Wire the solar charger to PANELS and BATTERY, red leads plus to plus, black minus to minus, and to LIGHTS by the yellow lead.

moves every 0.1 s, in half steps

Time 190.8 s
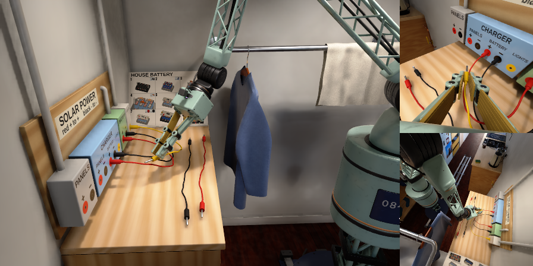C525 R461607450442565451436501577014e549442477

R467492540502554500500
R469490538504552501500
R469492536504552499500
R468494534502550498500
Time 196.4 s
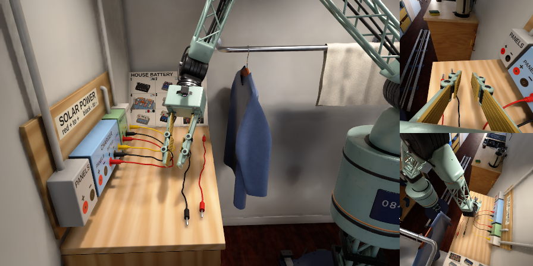C525 R478601421486567427402499518031e547440468

R553540438498442498500
R535560452498460498500
R519574469498478498500
R510566484
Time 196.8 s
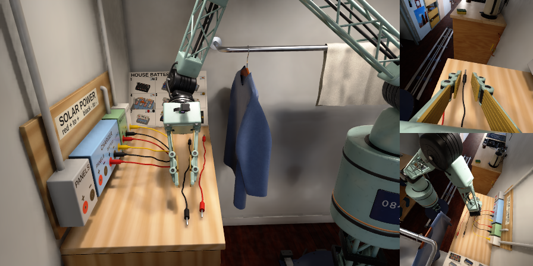C525 R485613412505567426400500493031e536451463

R502548490
R501524496
hold
hold
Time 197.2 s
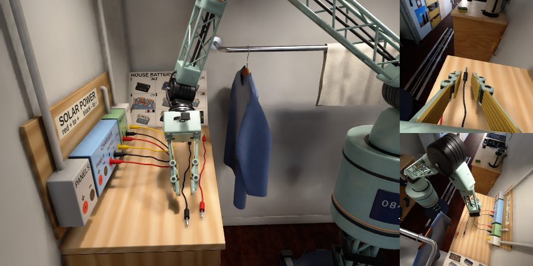C525 R485618411505566425400500493031e532456463

hold
R502512492
R504526482
R504542472500502500500
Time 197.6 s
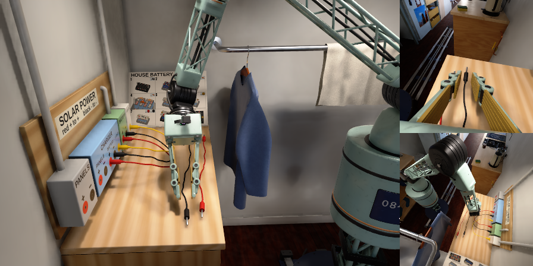C525 R485621409505567426400500493031e531457462

R503550470
R502544474
R501528484500500500469
R502512492
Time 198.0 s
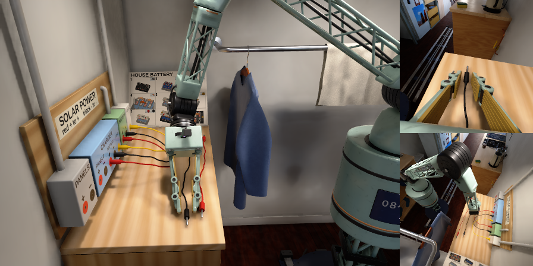C525 R486629404505566425400500494030e526463460

hold
hold
hold
hold
R500498500
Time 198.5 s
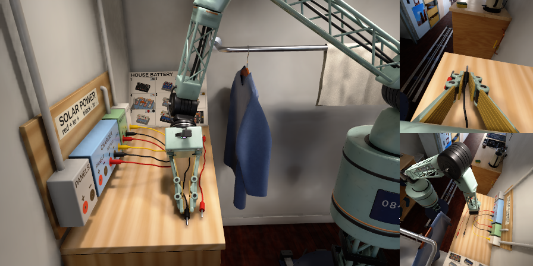C525 R486629404505566425400500494014e526464459

R500480500
R500458500500502500500
R492428498500510500500
R483414494500522500500
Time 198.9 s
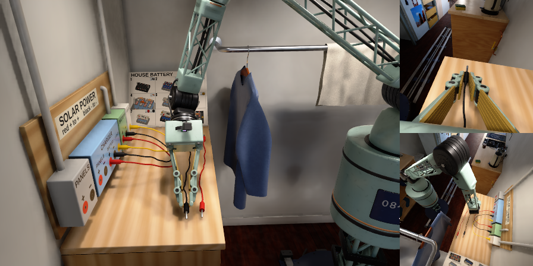C525 R485621404502567425400500497014e530457459

R469426491500538500500
R460452487498552500500
R456476488498556500500
R457486491500556502500
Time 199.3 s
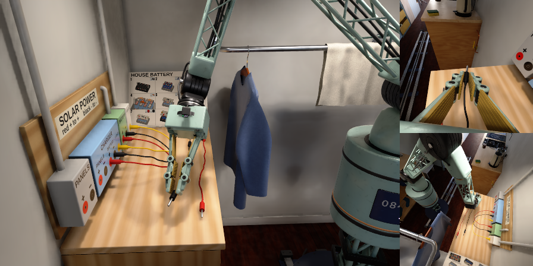C525 R477610401479567429404501529014e540445455

R461490491500554502500
R463492490500552502500
R463492492502550500500
R463494492502548500500
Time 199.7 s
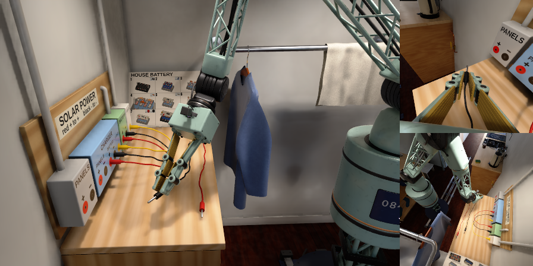C525 R469608399455566440421501561014e545439447

R465494490502548500500
R465494492502548502500
R467492491502548500500
R467492493502546500500
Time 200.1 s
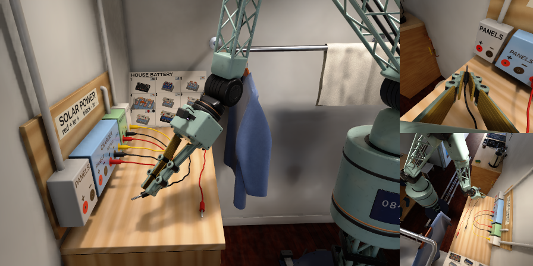C525 R462606397438566458445501583014e547436434

R467494491504546501500
R465494492504546501500
R465494490504544501500
R463496492503544503500
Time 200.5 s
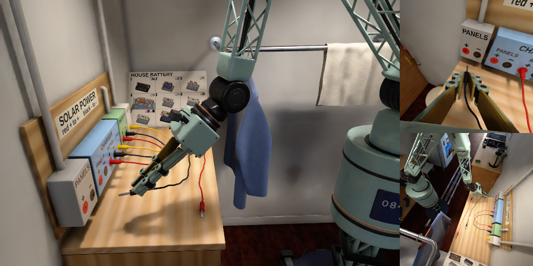C525 R455604396429567479472501596014e550435419

R461500491503542503500
R459502493502540500500
R460508495502528500500
R462514496
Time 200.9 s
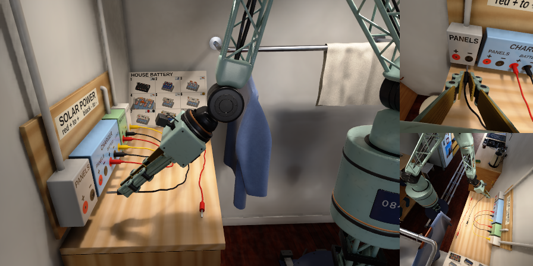C525 R448605394426567498497501600014e550437407

R472512498
hold
hold
hold
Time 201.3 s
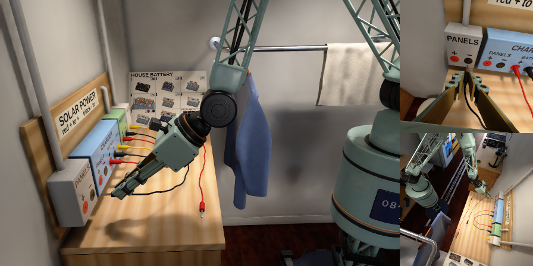C525 R444606394425566499498500600014e548440406

hold
R500500502500502500500
R491500502
R477500501
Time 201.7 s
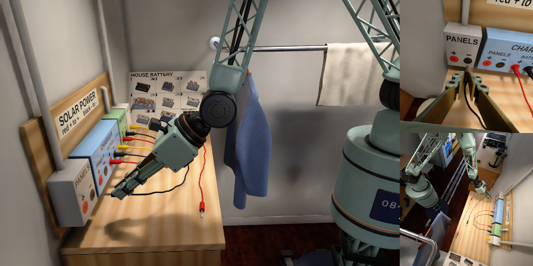C525 R444606394425566499499500600014e548440406

R469500499
R471500500
R477498501
R479500502500500502500
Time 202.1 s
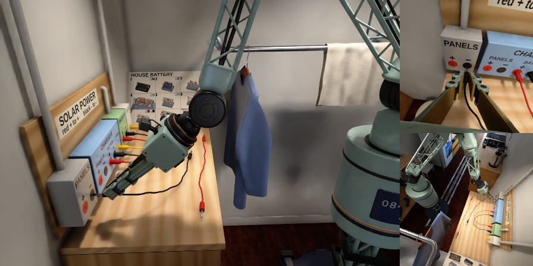C525 R438606394426567500499500600014e546441407

R480500500
R478500499
R478500499501500504500
R473500500
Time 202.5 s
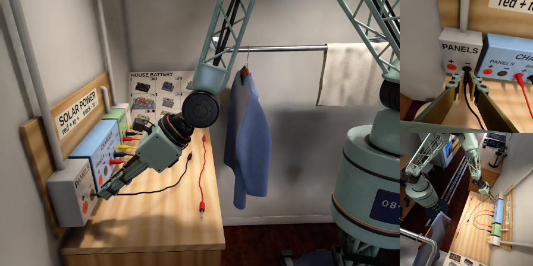C525 R434606394425566500499500600014e545443407

R475500501
R471498500499500504500
R467500499
R469500499
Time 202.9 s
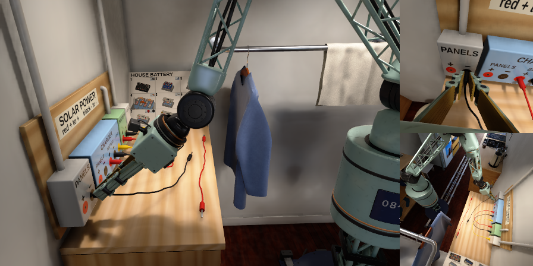C525 R431606394425566500500500600014e544444407

R477500501
hold
hold
R490500500
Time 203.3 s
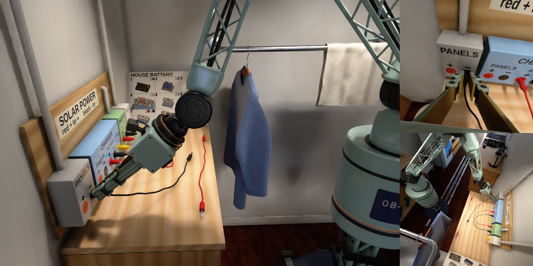C525 R431606394425566499499500600014e544444407

R498500502500500502516
R500500500500500500500
hold
hold
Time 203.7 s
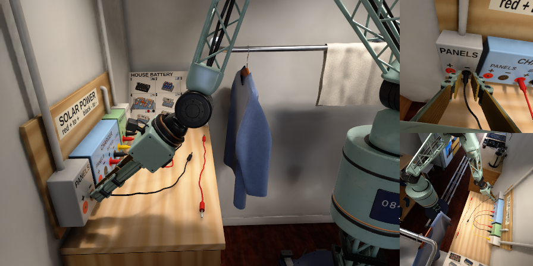C525 R431606394425567499499500600030e544444408

R502498500
R514488501
R530476504500504500500
R549468521500514500500
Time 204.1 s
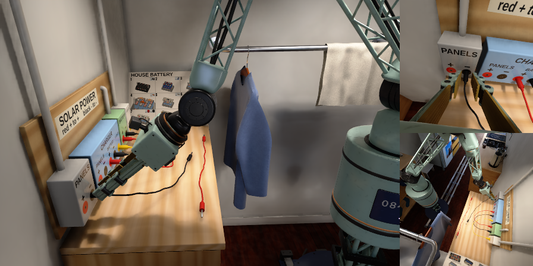C525 R434604395425566500500500600030e546441407

R559468538500528500500
R560480554500540500500
R554490563502548498500
R548500572502554498500
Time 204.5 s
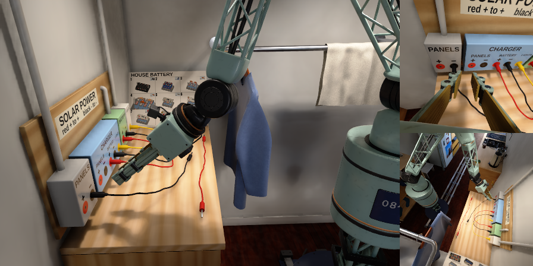C525 R445599405427566517524501597030e553436405

R549502576502558498500
R551502577502558498500
R548504578505560497500
R548504578505560497500
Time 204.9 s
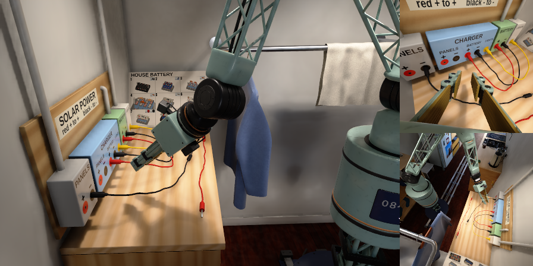C525 R455599421439566543558502581030e554436401

R547506576502560498500
R549504576502560498500
R549502576502560498500
R547504574503558497500
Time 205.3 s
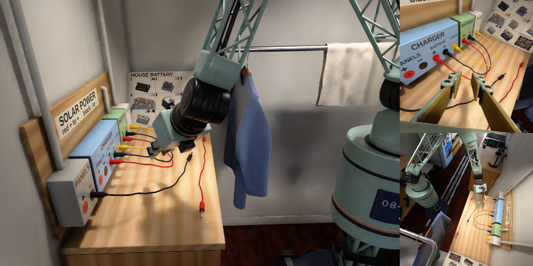C525 R464600436461567563586502552030e551439401

R549504576503558497500
R549504576502558498500
R547506576502558498500
R547512576502558498500
